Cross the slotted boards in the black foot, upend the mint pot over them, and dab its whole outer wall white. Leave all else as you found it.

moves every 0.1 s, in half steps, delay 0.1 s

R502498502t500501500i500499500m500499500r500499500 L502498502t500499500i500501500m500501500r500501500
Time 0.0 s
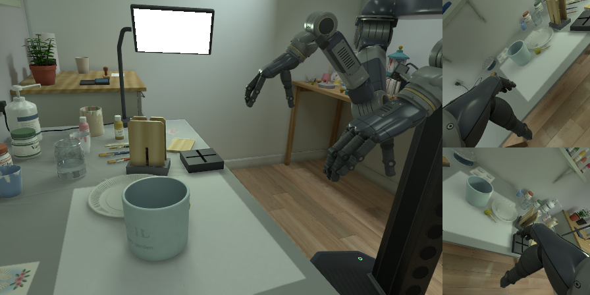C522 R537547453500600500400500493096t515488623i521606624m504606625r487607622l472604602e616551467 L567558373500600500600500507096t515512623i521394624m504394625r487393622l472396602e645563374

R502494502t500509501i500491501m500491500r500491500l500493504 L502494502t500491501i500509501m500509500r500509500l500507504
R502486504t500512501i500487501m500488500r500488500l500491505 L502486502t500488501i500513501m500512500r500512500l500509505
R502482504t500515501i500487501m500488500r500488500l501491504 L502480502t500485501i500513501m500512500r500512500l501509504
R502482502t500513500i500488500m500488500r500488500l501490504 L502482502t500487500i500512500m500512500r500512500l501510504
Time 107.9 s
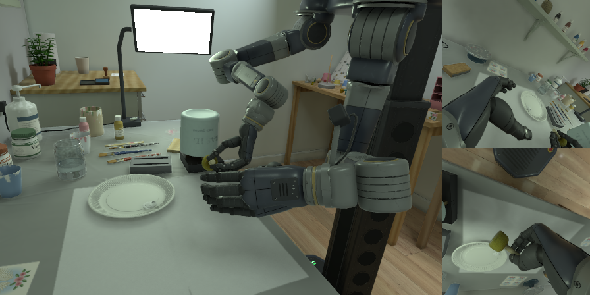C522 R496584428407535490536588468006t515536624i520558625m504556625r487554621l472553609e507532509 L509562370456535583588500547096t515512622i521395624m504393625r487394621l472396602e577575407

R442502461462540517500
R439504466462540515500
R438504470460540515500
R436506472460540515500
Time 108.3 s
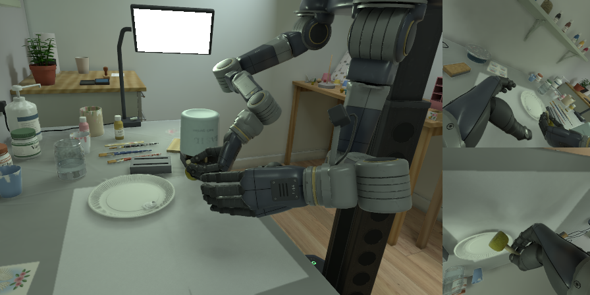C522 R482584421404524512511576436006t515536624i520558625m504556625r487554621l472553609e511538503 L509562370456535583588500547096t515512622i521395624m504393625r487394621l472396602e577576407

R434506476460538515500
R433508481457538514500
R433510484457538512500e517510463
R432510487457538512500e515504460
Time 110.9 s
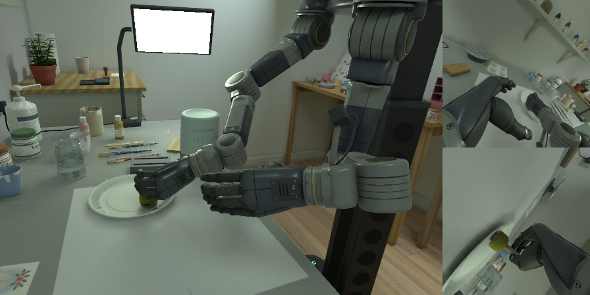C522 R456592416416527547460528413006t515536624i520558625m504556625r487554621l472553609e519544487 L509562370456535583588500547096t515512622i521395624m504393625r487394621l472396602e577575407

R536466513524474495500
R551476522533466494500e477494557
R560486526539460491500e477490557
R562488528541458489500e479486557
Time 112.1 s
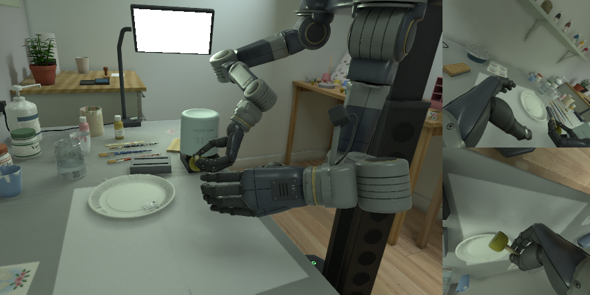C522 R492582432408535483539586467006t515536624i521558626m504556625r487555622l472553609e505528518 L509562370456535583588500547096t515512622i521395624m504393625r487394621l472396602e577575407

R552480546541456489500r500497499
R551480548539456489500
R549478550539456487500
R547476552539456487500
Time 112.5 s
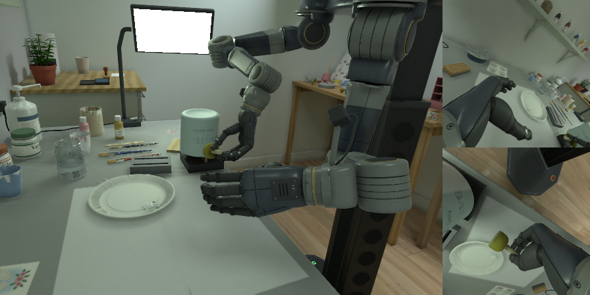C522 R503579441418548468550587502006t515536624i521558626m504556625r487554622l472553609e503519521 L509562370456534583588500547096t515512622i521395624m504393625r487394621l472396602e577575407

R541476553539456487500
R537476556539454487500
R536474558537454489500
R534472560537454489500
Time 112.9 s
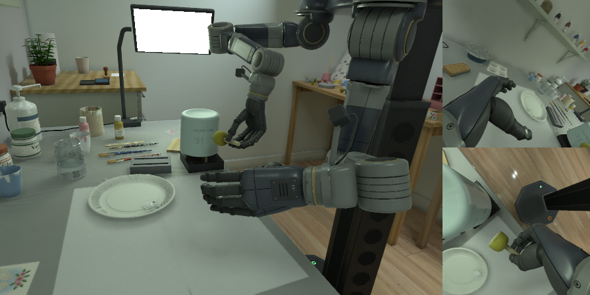C522 R513574454439568458548573548006t515536624i521558626m504556625r487554622l472553609e501505526 L509562370456535583588500547096t515512622i521395624m504393625r487394621l472396602e577575407

R530472559537456489500e501448508 Le498500500
R525476553533460490500
R520480544525468493500
R511488525516482496500
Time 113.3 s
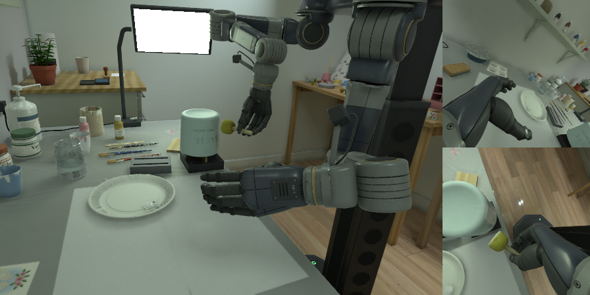C522 R519570464456580460535557574006t515536624i521558626m504556625r487554622l472553609e501498527 L509562370456535583588500547096t515512622i521395624m504393625r487394621l472396602e577575407

hold
hold
hold
hold
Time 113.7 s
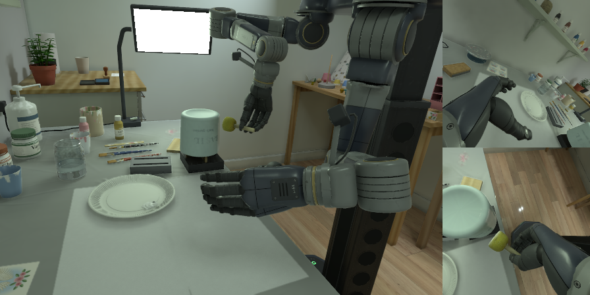C522 R520569466459583461532553579006t515536624i521558626m504556625r487554622l472553609e501496528 L509562370456535583588500547096t515512622i521395624m504393625r487394621l472396602e577575407

hold
hold
hold
hold
hold
hold
hold
hold
hold
hold
hold
hold
hold
hold
hold
hold
hold
hold
Rt501518493r501497499
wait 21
R480498517498502498500
R462498531496504497500
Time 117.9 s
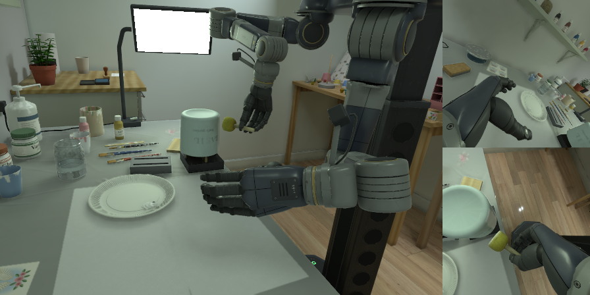C522 R518569467459583461533553578006t515535624i521558626m504556625r487554622l472553609e502496530 L509562370456534583588500547096t515512622i521395624m504393625r487394621l472396602e577575407

R462498533
R475498523
R497498504500500500500
R513504492
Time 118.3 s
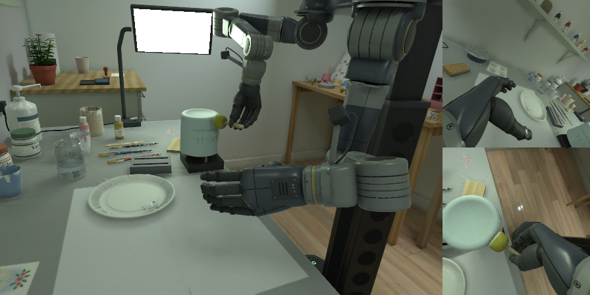C522 R513569472460583460535554577006t515535624i521558626m504556625r487554622l472553609e505495539 L509562370456535583588500547096t515512622i521395624m504393625r487394621l472396602e577575407

R515526492
R506544497e494520487
R493532507
R486508514
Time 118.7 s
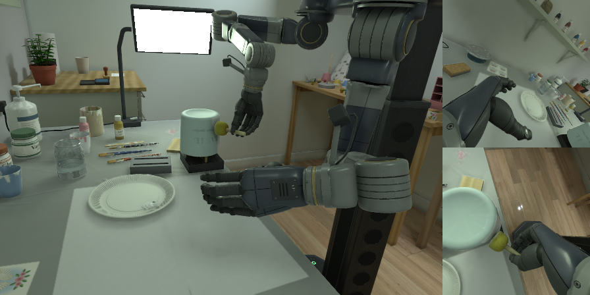C522 R514575471460583460535554577006t515535624i521558626m504556625r487554622l472553609e504498536 L509562370456535583588500547096t515512622i521395624m504393625r487394621l472396602e577575407

R501498504
R515502492t502518494r500496498
R513526492
R506544497
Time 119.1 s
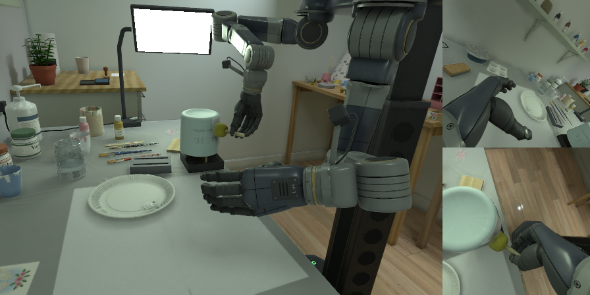C522 R514576471460583460535554577007t515535624i521558626m504556625r487553621l472553609e504498536 L509562370456535583588500547096t515512622i521395624m504393625r487394621l472396602e577575407

R493532507
R486508514
R499498506
R515502492t501519494m500497499r501498499
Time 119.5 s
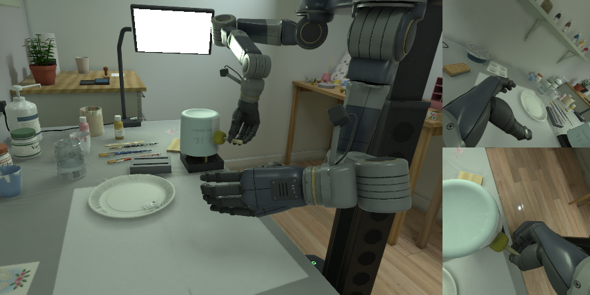C522 R513581472460583460535554577007t515535624i521557625m504556625r487553621l472553609e504502537 L509562370456535583588500547096t515512622i521395624m504393625r487394621l472396602e577575407

R515524490
R506544497
R493532507
R486510514
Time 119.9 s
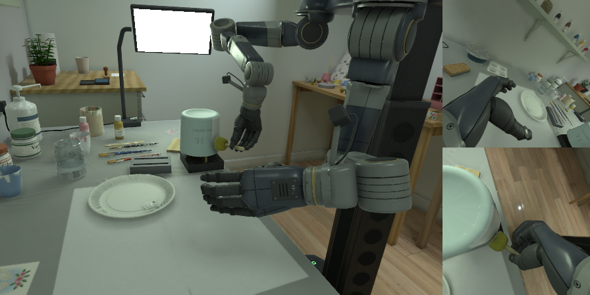C522 R514588470460583460535554577006t515535625i521558626m504556626r487553621l472553609e503506534 L509562370456535583588500547096t515512622i521395624m504393625r487394621l472396602e577575407

R499498506
R513502494
R515524490e495516478
R506544497e498522486
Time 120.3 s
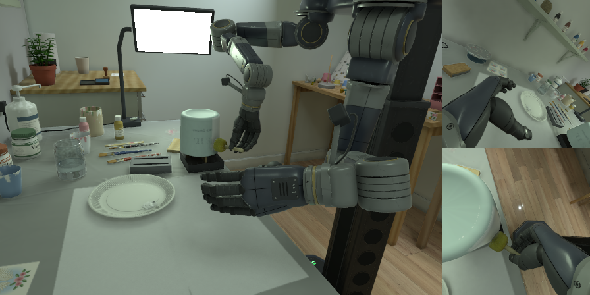C522 R514589471460583460535554577006t515535625i521558626m504556626r487553621l472553609e503506535 L509562370456535583588500547096t515512622i521395624m504393625r487394621l472396602e577575407

R493532507e501510508
R485508512
R506498499
R528498480498502500500
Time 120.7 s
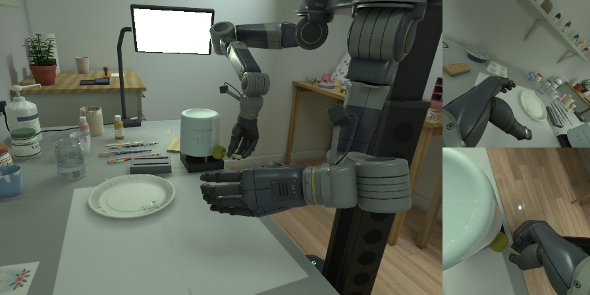C522 R514594471460583460535554577006t515535625i521558626m504556626r487553621l472553609e503509533 L509562370456535583588500547096t515512622i521395624m504393625r487394621l472396602e577575407

R525494460490516503500
R509490448481532507500
R491488443475542509500
R480486440471546510500
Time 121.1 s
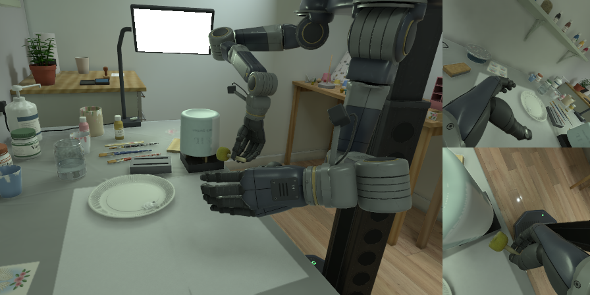C522 R515592461448576460547564561006t515535625i521558626m504556626r487553621l472553609e503515528 L509562370456535583588500547096t515512622i521395624m504393625r487394621l472396602e577575407

R474486441469546512500
R472488441469546512500
R470490441470544514500
R466490444468544514500i500487495r500499499
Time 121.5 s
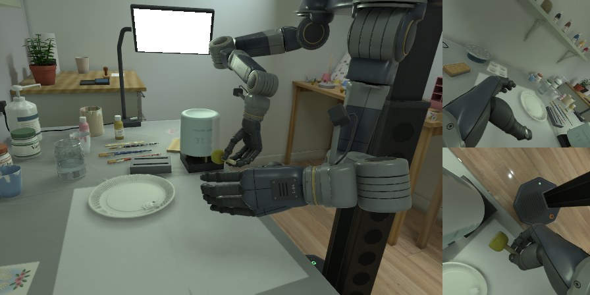C522 R508589448429562466556579527006t515535625i521558626m504556626r487553621l472553609e504522523 L509562370456535583588500547096t515512622i521395624m504393625r487394621l472396602e577575407

R465490446468544514500
R463490448468544516500
R461492451468542516500i498489495
R457494451466542517500e510528470
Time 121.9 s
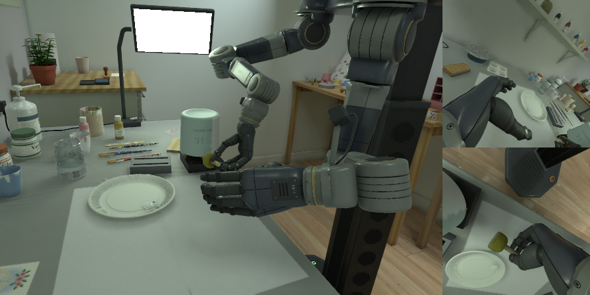C522 R499587436414546480549586489006t515535625i522557625m504556626r487555621l472553609e506529517 L509562370456535583588500547096t515512622i521395624m504393625r487394621l472396602e577575407

R456494453464542517500e512528468
R454496456464540517500
R452498458464540517500
R448498460464540517500
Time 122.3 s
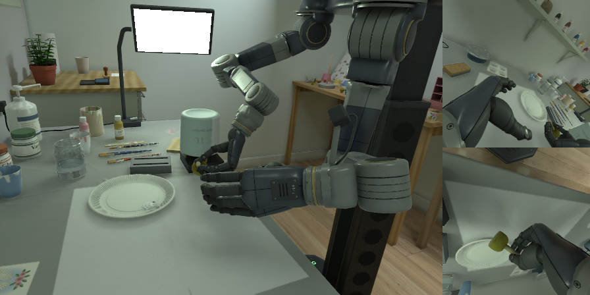C522 R488586427405532499529583453006t515535625i521558625m504556626r487554621l472553609e509536510 L509562370456535583588500547096t515512622i521395624m504393625r487394621l472396602e577575407

R447498465464538517500
R445500467462538517500
R444500471462538517500
R444502475462536517500
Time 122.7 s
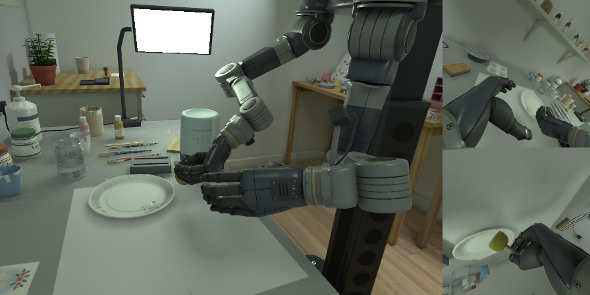C522 R476586420405523520502568427006t515535625i521558625m504556626r487554621l472553609e513542502 L509562370456535583588500547096t515512622i521395624m504393625r487394621l472396602e577575407

R443504479460536515500e515510462
R441506481458536516500e513506460
R440506486457536514500e515506460
R444508491459532511500e517504459
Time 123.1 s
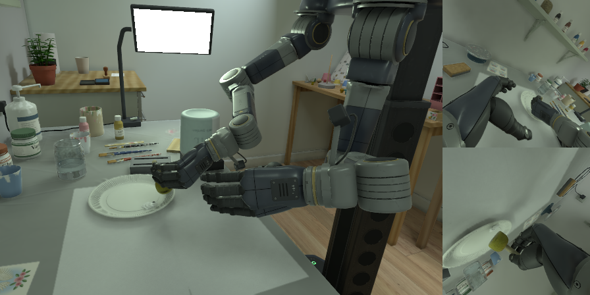C522 R463587416411523539473542414006t515535625i521558625m504556626r487554621l472553609e517544493 L509562370456535583588500547096t515512622i521395624m504393625r487394621l472396602e577576407

R457518497467524510500
R474528501477518507500
R488534502
R496532501496502501500t500519493i500488496r500499500
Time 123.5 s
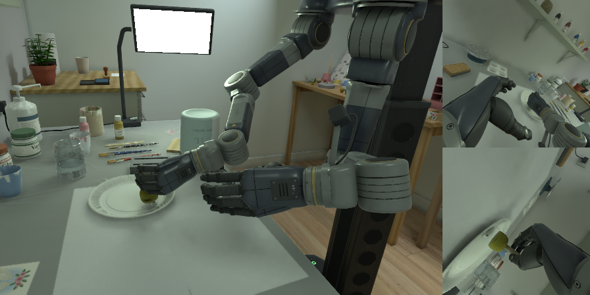C522 R456593416416526547459525412006t515535625i521558625m504556626r487554621l472553609e520545487 L509562370456535583588500547096t515512622i521395624m504393625r487394621l472396602e577575407

R500520502
hold
hold
hold
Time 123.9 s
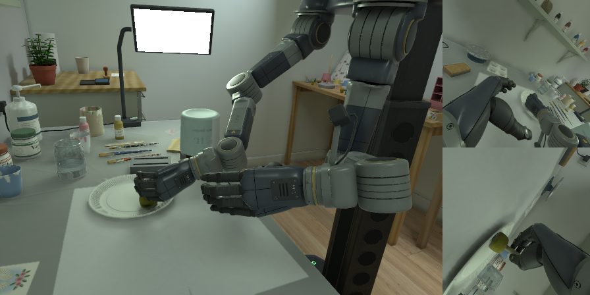C522 R456596416416526547459524412006t514535625i522557625m504557626r487555622l472553609e521546486 L509562370456535583588500547096t515512622i521395624m504393625r487394621l472396602e577575407

hold
hold
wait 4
Rt502519493m500495498r501497499
hold
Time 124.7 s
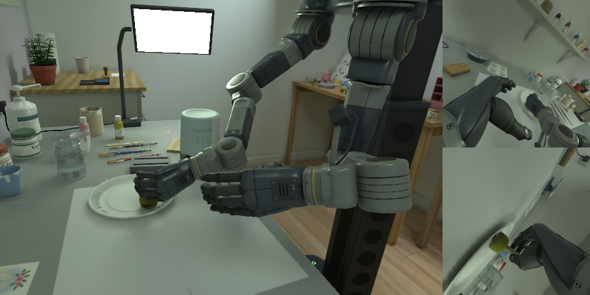C522 R456596416416526547459525412006t514535625i522557625m504557626r487555622l472553609e521546486 L509562370456535583588500547096t515512622i521395624m504393625r487394621l472396602e577575407

hold
hold
R502480502
R504462501502498500500
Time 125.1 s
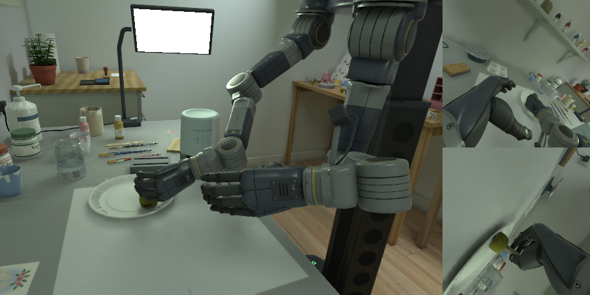C522 R456596416416526547459525412006t515535625i522557625m503556626r487555622l472553609e521545487 L509562370456535583588500547096t515512622i521395624m504393625r487394621l472396602e577575407

R517460504510488497500
R533468508521478493500
R550478514531470488500
R559484517534464485500e478492549
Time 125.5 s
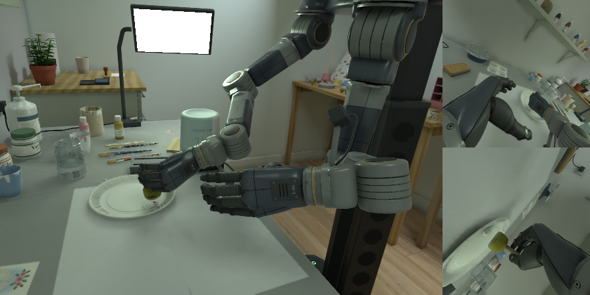C522 R461588416412525540470536411006t515535625i522558625m503556626r488555622l472553609e517545495 L509562370456535583588500547096t515512622i521395624m504393625r487394621l472396602e577575407

R561488520536462483500
R561488522538462483500
R560486526538462483500
R556484531536462483500
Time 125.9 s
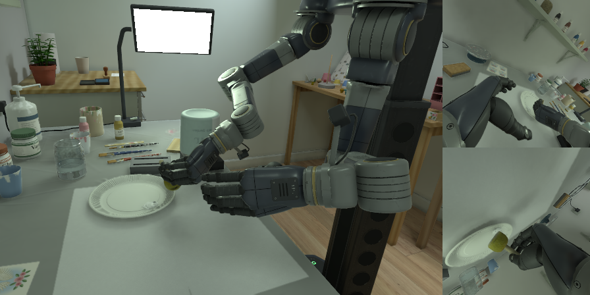C522 R474586420406528520501561421006t515535625i522558625m503556626r488555622l472553609e513542505 L509562370456535583588500547096t515512622i521395624m504393625r487394621l472396602e577575407

R555482533536462483500
R553480535538462483500e475460525
R549480538538462483500e475454523
R546480540538462483500
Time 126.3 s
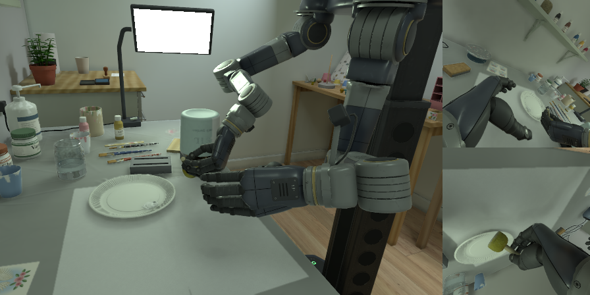C522 R484583425406535503527576441006t515535625i522558625m503556626r488555622l472553609e509537511 L509562370456535583588500547096t515512622i521395624m504393625r487394621l472396602e577575407

R542478545538462483500
R540476547538462483500
R536474548536462483500
R533474550536462483500
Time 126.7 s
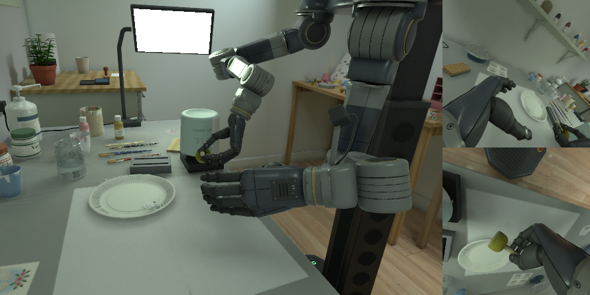C522 R495578435414550486551584481006t515535625i522558625m503556626r488555622l472553609e504525517 L509562370456535583588500547096t515512622i521395624m504393625r487394621l472396602e577575407

R531472550538464483500
R529472551538464483500
R525472551536462481500
R523472551536462483500
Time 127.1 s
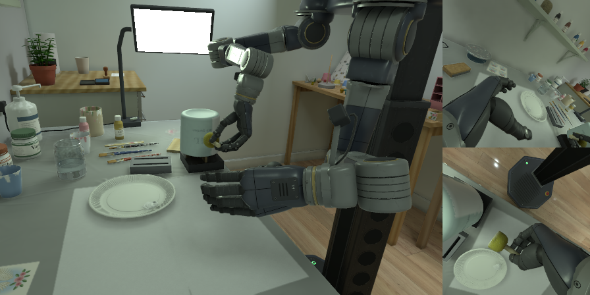C522 R502573446427565478562576520006t515535625i522558625m503556626r488555622l472553609e502517520 L509562370456535583588500547096t515512622i521395624m504393625r487394621l472396602e577575407

R520474546532466486500
R517480536527474488500
R509488521515486492500
hold
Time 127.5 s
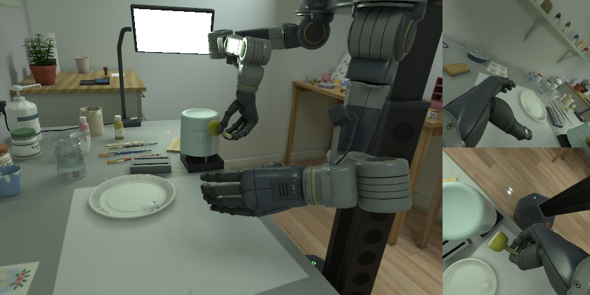C522 R507569455440576478561562549006t515535625i522558625m503556626r488555622l472553609e501512521 L509562370456535583588500547096t515512622i521395624m504393625r487394621l472396602e577575407

hold
hold
hold
hold
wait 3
